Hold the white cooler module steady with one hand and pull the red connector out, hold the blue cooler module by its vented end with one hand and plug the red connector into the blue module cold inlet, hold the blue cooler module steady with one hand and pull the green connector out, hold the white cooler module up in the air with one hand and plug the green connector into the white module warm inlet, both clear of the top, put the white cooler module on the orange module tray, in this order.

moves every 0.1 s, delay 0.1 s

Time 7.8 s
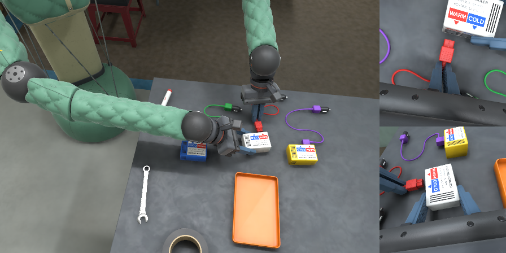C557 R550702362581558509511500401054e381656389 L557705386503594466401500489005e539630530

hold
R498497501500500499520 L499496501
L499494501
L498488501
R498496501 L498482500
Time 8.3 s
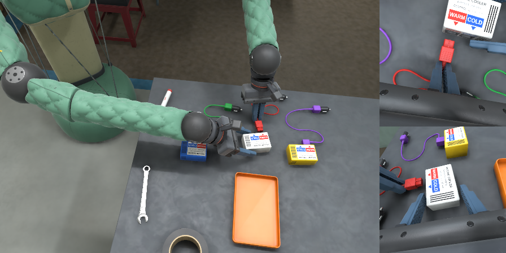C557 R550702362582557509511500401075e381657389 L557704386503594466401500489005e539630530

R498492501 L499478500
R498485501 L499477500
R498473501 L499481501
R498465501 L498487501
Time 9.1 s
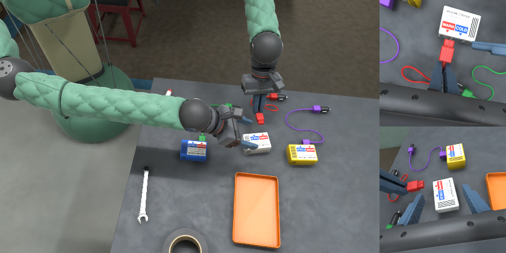C557 R547688362581559508509500400074e379648384 L554693386503594466401500490005e539625531

R455498495500504510500 L458498495501504499500
R449499495500505512500 L451497495501505500500
R445499495500506513500 L447498495501506500500e497502483
R445500496500505513500 L448499495500505500500e496503483
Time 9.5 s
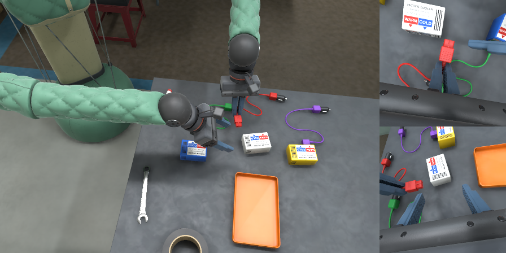C557 R528689360571570502502501400074e364639374 L536693383501594467400500497005e539625529

R445501495500505513500 L447500494500505500500
R447503495500505513500 L450503494501505501500e495504479
R454504496500504512500 L456506495501505501500
R463502497500503510500 L463507496500504500500
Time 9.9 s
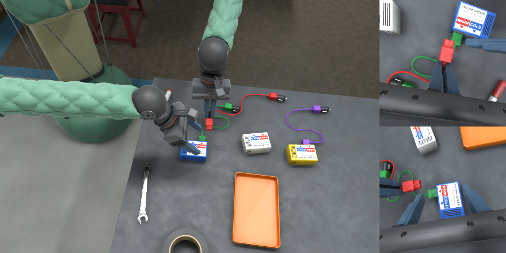C557 R505690358557582497494500400074e349629367 L514694381498594467400500504005e537624524

R477501499500502506500 L476505498500502500500
R488500500500501503500 L488502499500501500500
L495500500
R498499500
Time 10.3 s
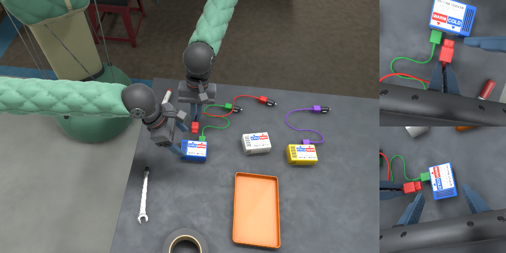C557 R496691357550586495491500400074e343625365 L505697380498594467400500507005e537626520

hold
hold
R498498501 L498498500
hold
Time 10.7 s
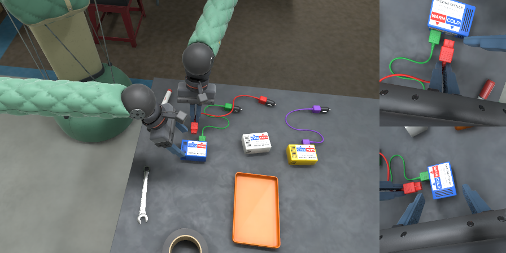C557 R496691357550586495491500400074e342625365 L505697380497594467400500508005e536626520

R499499501
hold
R499499501
hold
hold
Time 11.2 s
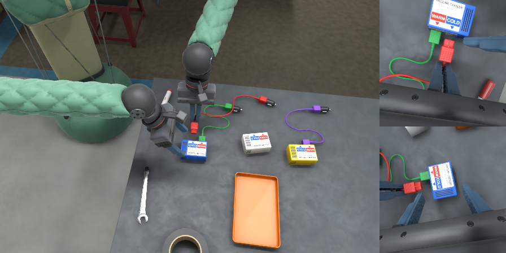C557 R496691357550586495491500400074e342626365 L505697380497594467400500507005e536626520

R499500500 L499500501
R500504500 L499503501
R500512501e510510504 L499509500
R500518500 L498513499501501500500
R499521500500501500500 L498513497
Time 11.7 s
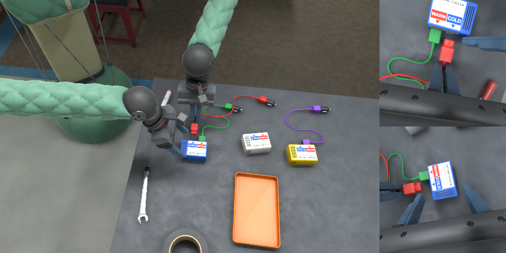C557 R497694357550586496492500400074e343627365 L505699380497595468400500508005e536626519

R498523500 L498513495
R499513500 L499505495
R498505501 L499499497
R498501502
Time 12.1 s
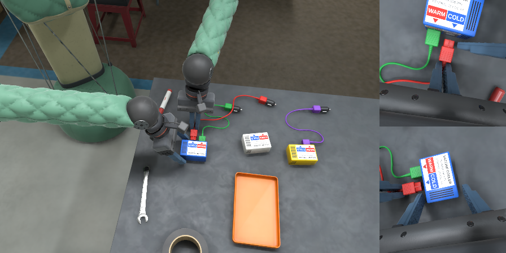C557 R497703356550587495491500400074e344631365 L504705378497595468400500508005e535628516

hold
L499498500
hold
hold
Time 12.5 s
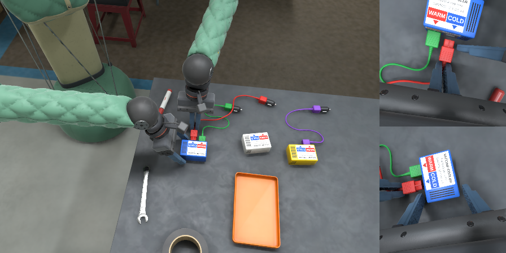C557 R497704357550587495491500400074e344631365 L505705377497595468400500508005e535628516

R499498500
R499498500500500500460
R499498501500500500460
R499498501500500500460
R498498501500500500460
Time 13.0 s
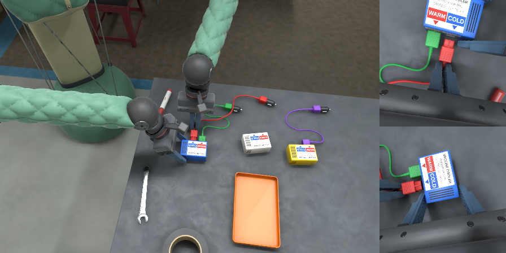C557 R497704357550587495491500400054e344631365 L505705377497595468400500508005e535628516

R498498501500500500490
R499498500500500500490
R499498500500500500490
hold
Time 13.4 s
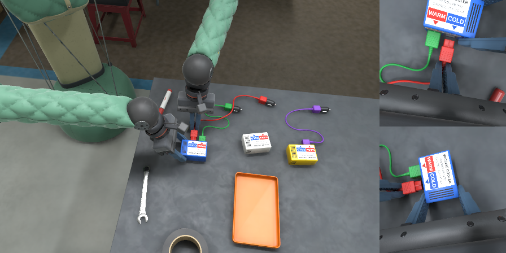C557 R497704357550587495491500400054e344631366 L505705377497595468400500508005e535628516

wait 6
R498498500
hold
hold
hold
L498498498
L498499496
L498499496
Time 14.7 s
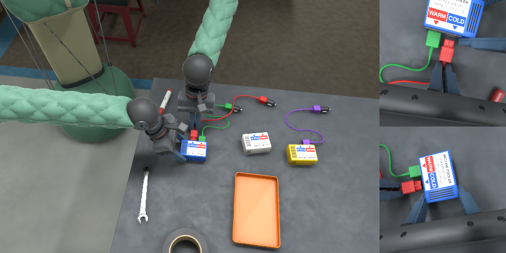C557 R497704356550587495491500400054e344631365 L504705377497595468400500508005e535628516

L498498497499500499500
L498498498
L498498498
hold
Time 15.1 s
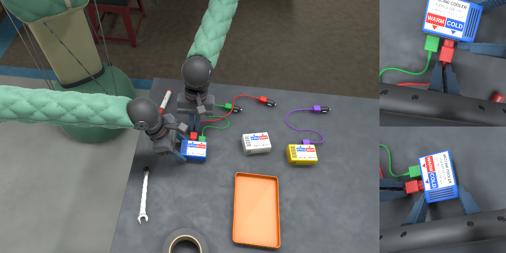C557 R497704356550587495491500400054e344631365 L504705375498595468400501508005e535628514

L499498498
L499498497
L498498497500500500500
hold
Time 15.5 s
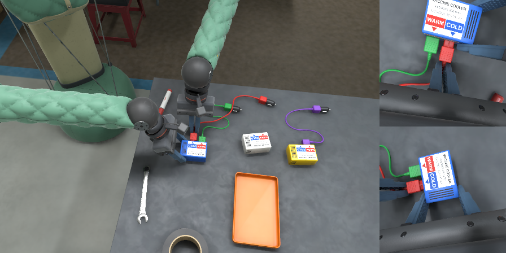C557 R497704356550587495490500400054e344631365 L504705374498595468400500509005e534628514

hold
hold
R500498504 L499498497
L498498494
R499498506 L498498492
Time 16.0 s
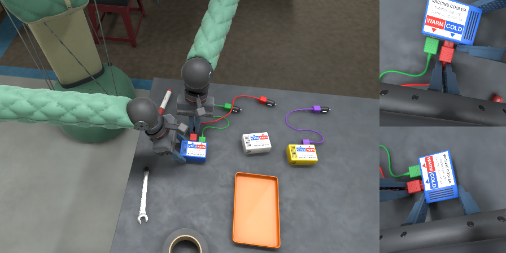C557 R497704356550587494490499401054e344631365 L504705374497595468400500509005e534629513

R499499508 L498498492
R500499509 L498498493
R500498510 L498498493
L498498494
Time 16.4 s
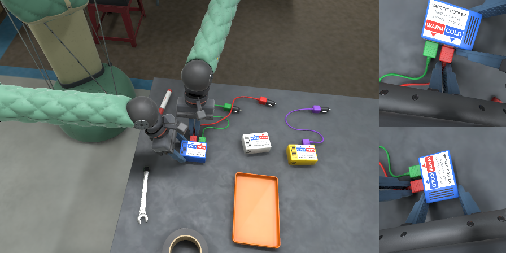C557 R496704356550587493488499401054e344631365 L504705372498595469400500509005e533629511

hold
R500499506 L498498499
R500499504 L498498502
R499499501 L498498503
